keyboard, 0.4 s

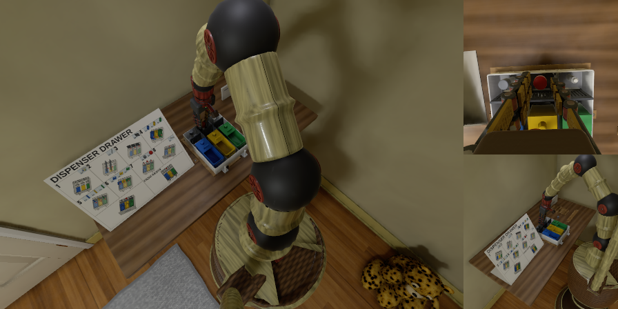R -134 767 606, -14 98 15, 75 1 66, 35. Base. Camera 860, 0 87 49, 100 0 0

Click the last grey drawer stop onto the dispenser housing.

> d45 r18 w26 k2 l2
